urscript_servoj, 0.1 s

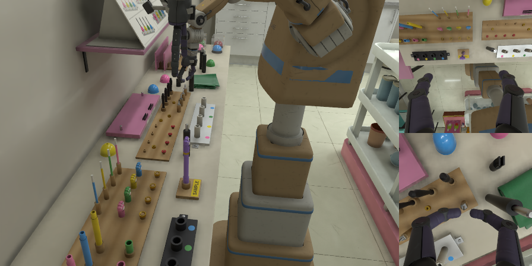R joints 88 50 -123 86 -50 -10 -114, 425 -442 79, 18 -10 -98, -50 -86 0, 14, tips 0 -16 130, 0 15 131. L joints 135 29 -107 110 -83 39 -103, 341 224 409, 0 0 -100, 0 -100 0, 126, tips 0 75 146, 0 -74 147. Torso joints 624. Base. Camera 214 1003 677, 8 -85 -52, -99 -11 3
servoj([1.5371, 0.8811, -2.1552, 1.4952, -0.8674, -0.1746, -1.9945]) # right
rq_move(226) # right
set_thumb([0.000, -0.016, 0.130]) # right
set_index([0.000, 0.015, 0.131]) # right
servoj([2.3609, 0.5135, -1.8606, 1.9261, -1.4529, 0.6720, -1.7894]) # left
rq_move(0) # left
set_thumb([0.000, 0.075, 0.146]) # left
set_index([0.000, -0.074, 0.147]) # left
set_torso([0.624])
set_base([0.000, 0.000, 0.0000])

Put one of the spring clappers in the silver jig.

servoj([1.5235, 0.8758, -2.1557, 1.4865, -0.8562, -0.1773, -1.9959]) # right
rq_move(225) # right
set_index([0.000, 0.016, 0.131]) # right
set_base([0.000, 0.000, 0.0002])
